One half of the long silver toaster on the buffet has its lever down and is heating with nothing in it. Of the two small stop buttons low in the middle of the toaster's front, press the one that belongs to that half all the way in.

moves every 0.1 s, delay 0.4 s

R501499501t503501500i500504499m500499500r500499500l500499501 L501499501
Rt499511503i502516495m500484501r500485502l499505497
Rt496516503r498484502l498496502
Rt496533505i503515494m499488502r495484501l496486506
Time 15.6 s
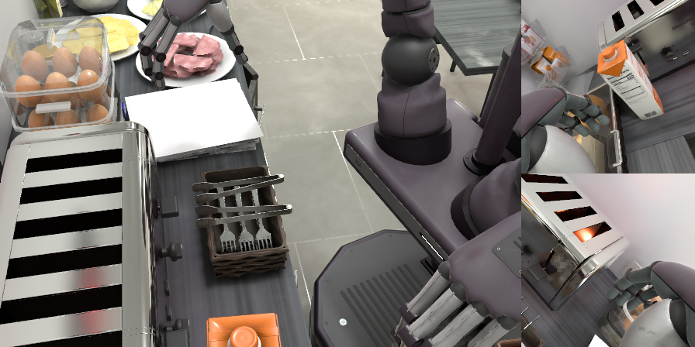C544 R480617430500600500409500458114t515476637i521609641m504609641r487610636l472611618e560573516 L550620323500600500591500542114t515524637i521391641m504391640r487390636l472389618e645575391

Rt499538502i502515492m499484498r496484500l494486507
Rt502537498i502515492m500484498r499484499l495485505
Rt504536493i501514490m501485497r502485498l496485504
Rt506534489i501513490m501485496r503485497l496485503
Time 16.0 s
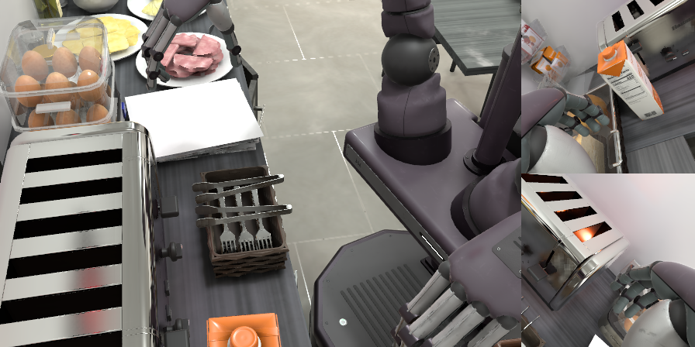C544 R480617430500600500409500458105t513489641i523624636m504595642r486595638l470610619e560573516 L551620323500600500591500542114t515524637i521391641m504391640r487390636l472389618e645575391

Rt506532485i501513489m501486495r502486496l497485502
Rt506529482i502512489m501486495r502486496l498485501
Rt506525480i501509491m500487494r502486495l500485500
Rt504517481m500487493r502487494l502486499
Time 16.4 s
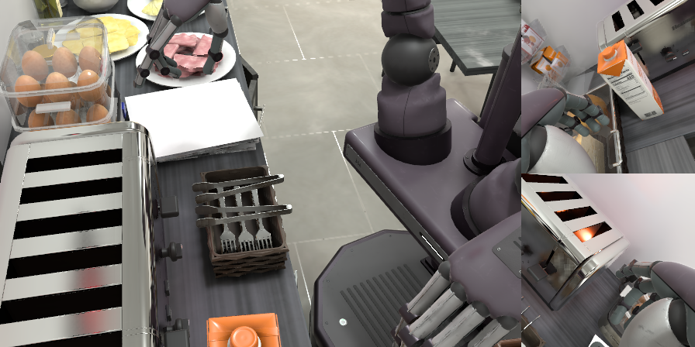C544 R480617430500600500409500458056t516539638i525643625m504576639r485575636l464588627e560573516 L551620323500600500591500542114t515524637i521391641m504391640r487390636l472389618e645575391

Rt503511483m500488492r502487493l504486499
Rt502506485m500488492r502488493l505487498
Rm500489491r501489492l505487497
Rt501501498m501490491r501489491l505487496
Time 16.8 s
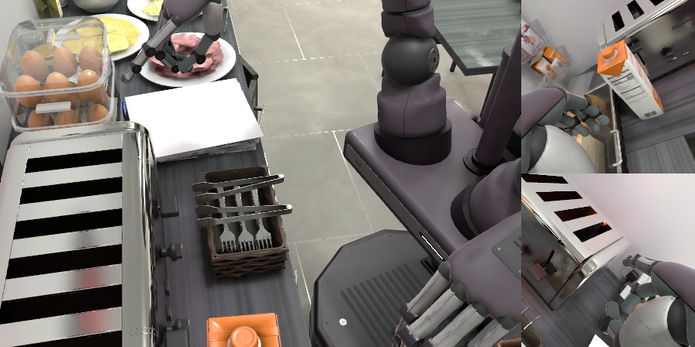C544 R480617430500600500409500458017t524576615i527658611m505557632r487556630l461568628e560573516 L551620323500600500591500542114t515524637i521391641m504391640r487390636l472389618e645575391

Rt502499500m501491490r501490491l505488495
Rt502498501m502491490r501491491l505488495
R501499502t502497502m500492489r501491490l504488494
Rt502497502m500493489r501492490l504489493
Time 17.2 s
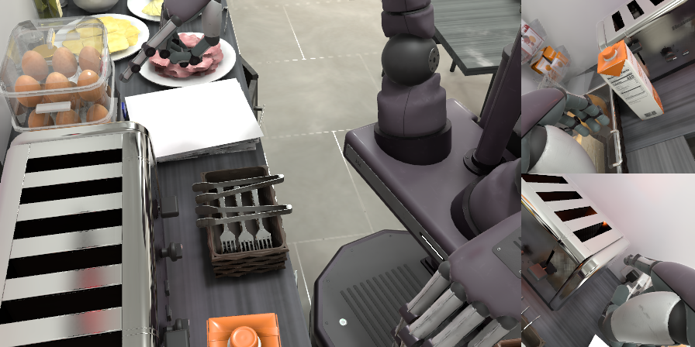C544 R480617430500600500409500458002t526584598i527659610m504542620r489540620l468550625e560573516 L551620323500600500591500542114t515524637i521391641m504391641r487390636l472389618e645575391

Rt502498501m499494489r501493489l504489493
Rt499503495m500494489r501494489l504490492
R501499501t497504496m500495489r501494489l504490491
Rm500496489r501495489
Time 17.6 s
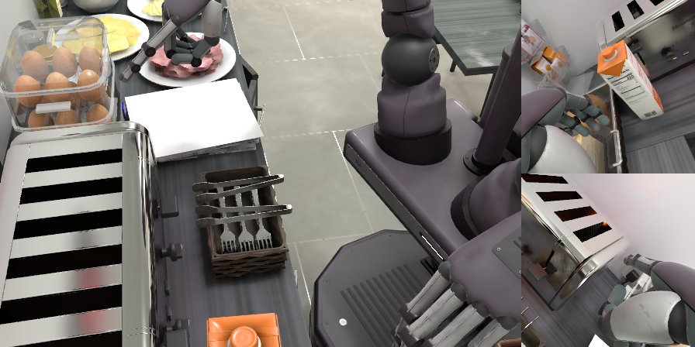C544 R480617430500600500409500458000t529582600i527659610m506530606r491528607l474534618e560573516 L551620323500600500591500542114t515524637i521391641m504391641r487390636l472389618e645575391

Rt498501499m500497489r501496489l502496494
R502499499m500498490r501497489l501498496
R507502491m500500492r500498490l501498496
R513505479m500501494r500500492l501499496
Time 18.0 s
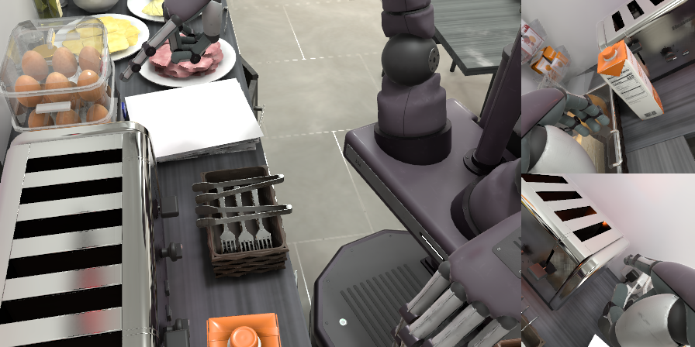C544 R480617430500600500409500458000t528584597i527659610m506523591r492519593l479521607e560573516 L551620323500600500591500542114t515524637i521391641m504391641r487390636l472389618e645575391

R520510466m500502495r500501494l501499496
R525514455m500503496r500502495l501499496
R530519448501502500500m500503497r500502496l500499496
R533523443502503499500m500503497r500503496l500499496
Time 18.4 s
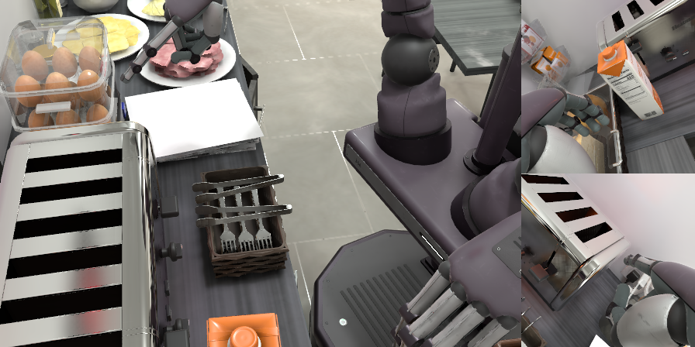C544 R481617429500600500409500458000t527584596i527659610m506521579r493516579l481517601e560573516 L551620323500600500591500542114t515524637i521391641m504391641r487390636l472389618e645575391

R533526442504505499500m500503497r500503496l500499496
R533528442505506498500m500503497r499503497l501500496
R533531442506507498500m500503497r499503497l501500496
R532533443506508498500m500503497r499503497l500500496
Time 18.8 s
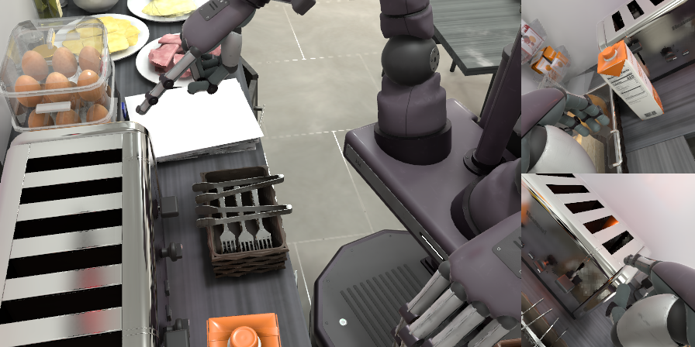C544 R489622415500600501409501459000t527585596i527659610m506524574r493518572l482516595e558573510 L551620323500600500591500542114t515524637i521391641m504391640r487390636l472389618e645575391

R530536444506509498500t500500499m500503497r500503497l500500496
R528538447506509497500r500503497l500500496
R524539453507509497500r500503497l500500496
R519538460507509497500m500501499r499503497l500500496
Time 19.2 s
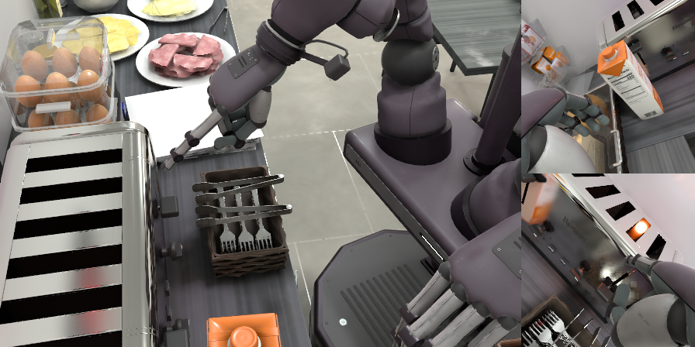C544 R499631396503600507406505465000t527585596i527659610m506528570r492522567l482516590e553574495 L551620323500600500591500542114t515524637i521391641m504391640r487390636l472389618e645575391

R511534471507509498500t500500499r499503497l500500496
R505528481506507498500l500501496
R502518490504505499500l500501496
Rl500501496
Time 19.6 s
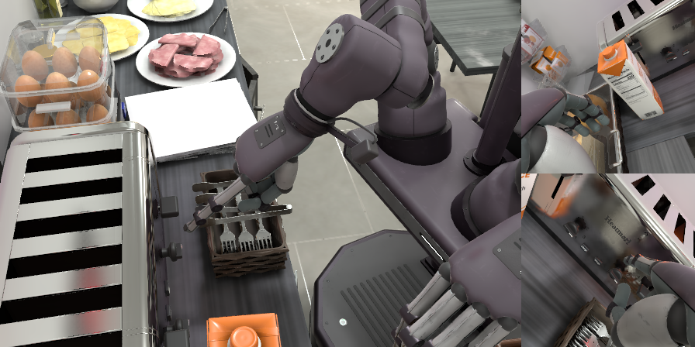C544 R507643380507599514404510475000t527584595i527659610m506531568r492527563l482516584e550579474 L551620323500600500591500542114t515524637i521391641m504391641r487390636l472389618e645575391

Rl500501496
Rt500500499l500501496
Rl500501496
Rl500501496
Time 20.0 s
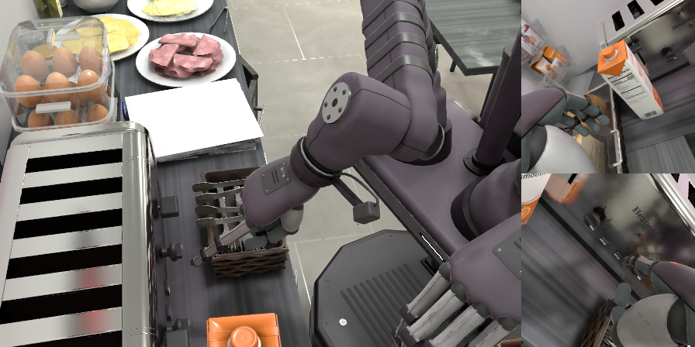C544 R509652373510598519402514484000t527584594i527659610m506532567r491529561l482517579e549585461 L551620323500600500591500542114t515524637i521391641m504391641r487390636l472389618e645575391

R499501502l500501496
R496508501l500502496
R493516500t500499499
R488523499l499502497
R485525498l499502497
R482521498l499502497
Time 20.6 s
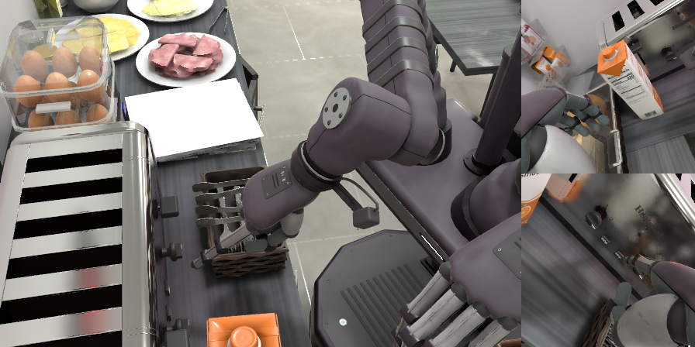C544 R509652373510598520402514484000t527584593i527659610m506532567r491529561l482519571e549586460 L551620323500600500591500542114t515524637i521391641m504391641r487390636l472389618e645575391

R482514498t500500499l500502497
R483508498l500502497
R486503499t499500500l499502497
R489500499t500501503l499502497
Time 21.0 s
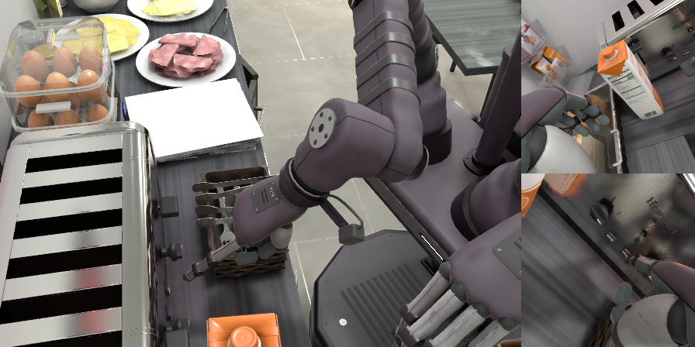C544 R506659372511597520402514484000t527583592i527659610m506532567r491529561l481521567e548588458 L551620323500600500591500542114t515524637i521391641m504391640r487390636l472389618e645575391

R491499500i500500499l499502497
Ri501504494l500503497
Rt500500502i502504494l500503497
Ri502509489l499503497
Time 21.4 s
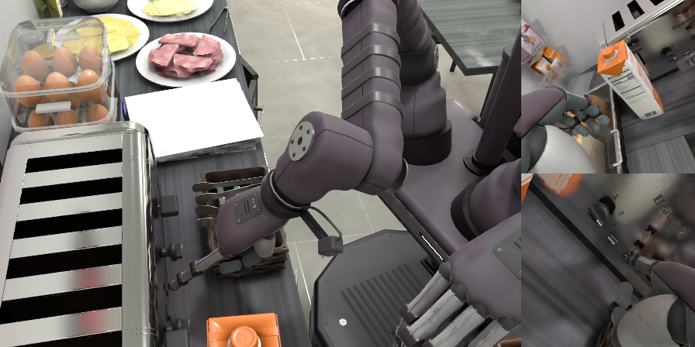C544 R500662371510597520402514484000t526584592i527659611m506532567r491529561l480524563e545590456 L551620323500600500591500542114t515524637i521391641m504391640r487390636l472389618e645575391

Ri503510488l499503498
Ri503510489l499502498
Ri503509490
R498499502
R505497503i503510488
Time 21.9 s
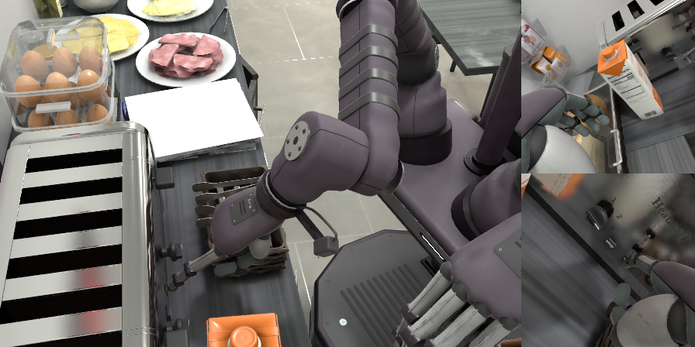C544 R499662371510598519402513484000t527584596i526655614m506532567r491529561l479529558e545590456 L551620323500600500591500542114t515524637i521391641m504391640r487390636l472389618e645575391

R513493504t500500499i503510488
R523484506i503510487
R531473507i500508490
R533461507i498500500
R531454507i497495507
R525451505t500500499i498493508
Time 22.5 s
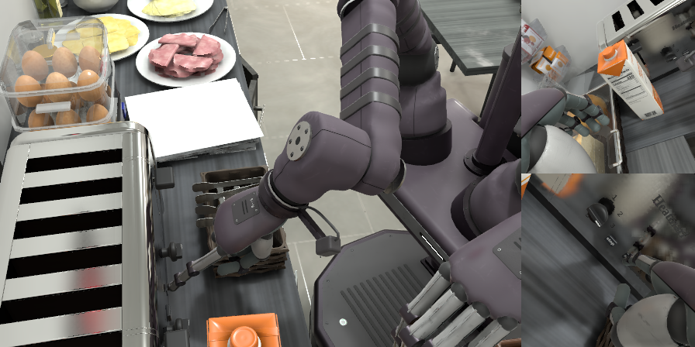C544 R501662372510597520402514484000t527584596i529660609m506532567r491529561l479530556e545590457 L550620323500600500591500542114t515524637i521391641m504391641r487390636l472389618e645575391

R519455505i499496506
R514462504i500498503
R510472504
R506482502t500500499
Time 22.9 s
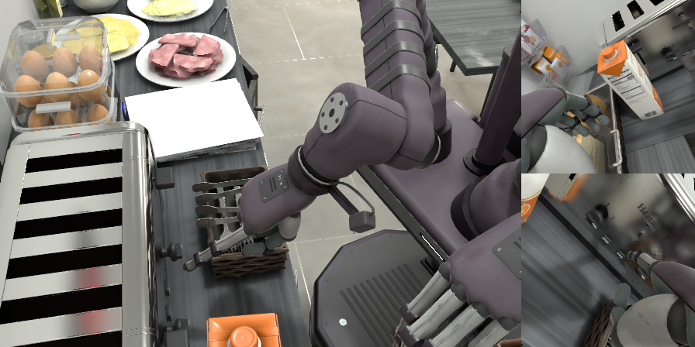C544 R510652373510598519402513484000t527584595i528664604m506532567r491529561l479530556e550585460 L551620323500600500591500542114t515524637i521391641m504391641r487390636l472389618e645575391

hold
hold
Rt500500499
hold
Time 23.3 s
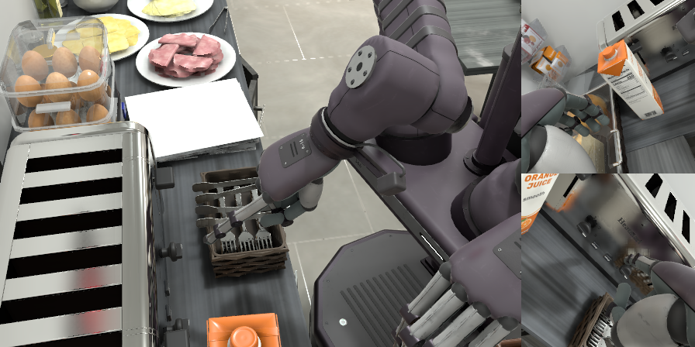C544 R515639374510598519402513484000t527584594i527660610m506532567r491529561l479530556e553583462 L551620323500600500591500542114t515524637i521391641m504391640r487390636l472389618e645575391

hold
Rt495477528i497467524m500499527r500498526l498497522
Rt488424548i494439531m499535567r498530566l494523558
Rt487412542i495458522m498570567r497571570l494554564
Rt493421514i498484507m499567539r497582542l493576536
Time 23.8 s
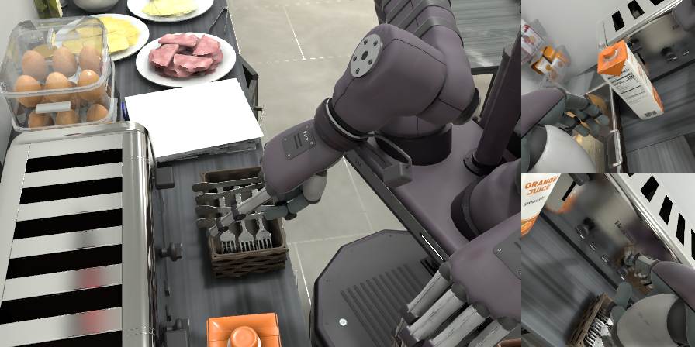C544 R516637374510598520402514484000t527584593i527659610m506532567r491529561l479530556e554583461 L551620323500600500591500542114t515524637i521391641m504391640r487390636l472389618e645575391

Rt499457496l499559503
Rt501480494m500519500
Rl502509496
Rl501503498
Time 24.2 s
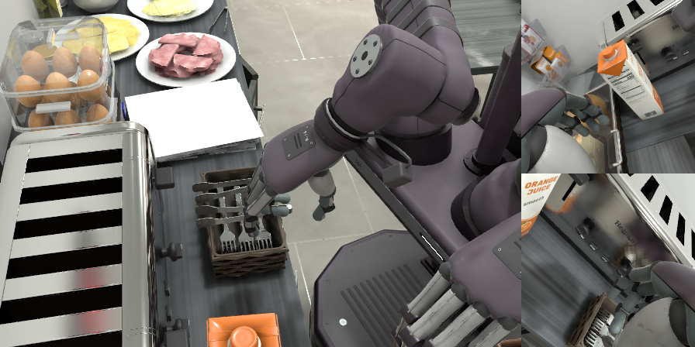C544 R516637374510598520402514484074t515505644i521608640m504580639r488577635l472567624e554583461 L551620323500600500591500542114t515524637i521391641m504391640r487390636l472389618e645575391

Rt500499500
hold
Rl500500501
Rl500498501
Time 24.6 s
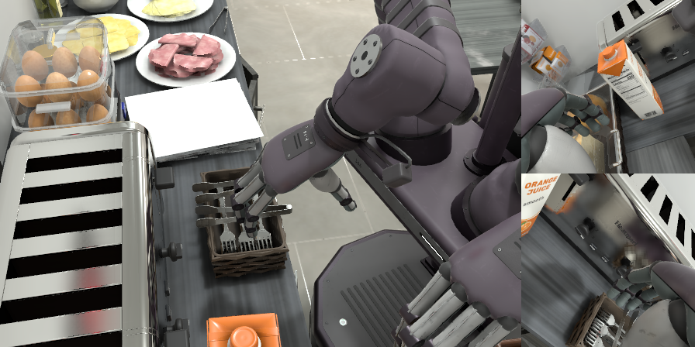C544 R516637374510598520402514484114t515476637i521610641m504609641r488610636l472610619e554583461 L551620323500600500591500542114t515524637i521391641m504391640r487390636l472389618e645575391

Rl500500501
hold
hold
Rl500501500
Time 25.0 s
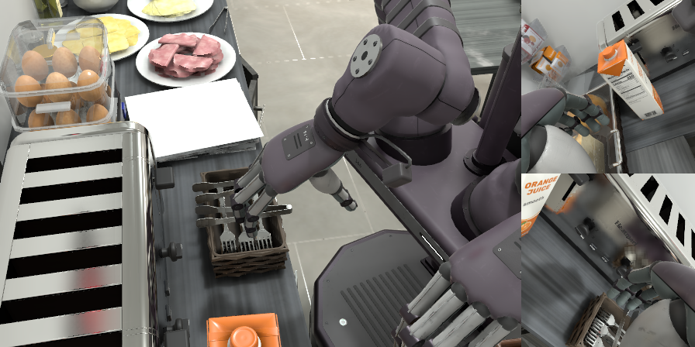C544 R516637374510598520402514484114t515475637i521610641m504610640r488610636l472611618e554583461 L551620323500600500591500542114t515524637i521391641m504391641r487390636l472389618e645575391

Rl500498501
Rl500499501
Rl500501500
hold
